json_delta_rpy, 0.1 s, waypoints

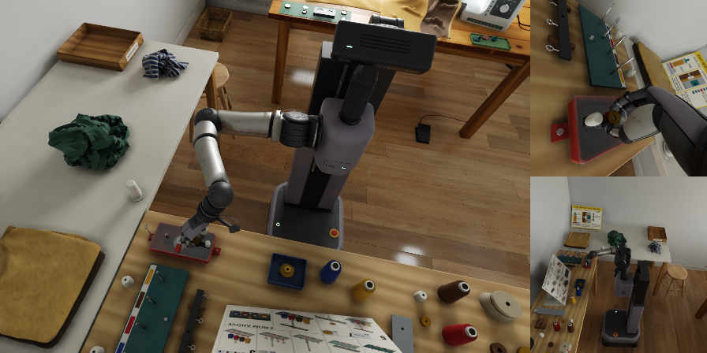R 434 -405 831, 1 0 -100, 61 -79 0, 16, tips 11 26 104, 20 55 105, 4 54 105, -8 35 48. Base. Camera 761 -202 1728, -55 -3 -83, -14 99 6

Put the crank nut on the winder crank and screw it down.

{"arm": {"position": {"x": 0.9, "y": 0.9, "z": 1.6}, "rotation": {"roll": 0.1, "pitch": 0.0, "yaw": 2.0}, "grip": 0.18, "thumb": {"thumb_x": 0.0, "thumb_y": -1.0, "thumb_z": 0.0}, "index": {"index_x": 0.0, "index_y": 1.0, "index_z": 0.0}, "middle": {"middle_x": 0.0, "middle_y": 1.0, "middle_z": 0.0}, "ring": {"ring_x": 0.0, "ring_y": -0.5, "ring_z": 1.7}}, "base": {"forward": -0.1, "left": 0.0, "turn_left": 0.0}}
